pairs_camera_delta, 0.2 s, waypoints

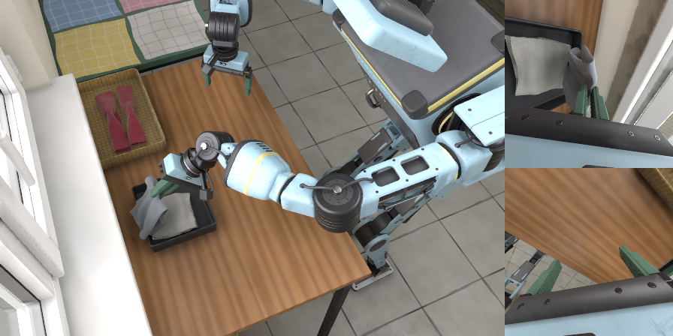R -69 -232 1359, 0 57 82, -95 -25 17, 108. L -233 61 1187, -72 54 45, -64 -27 -72, 8. Base. Camera 1148, 0 -56 -83

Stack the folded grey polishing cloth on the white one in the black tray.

R: position x=+0 y=+0 z=+0 | L: position x=+14 y=+1 z=+10 rotation rx=+0.0 ry=+0.7 rz=+0.1 grip=-4
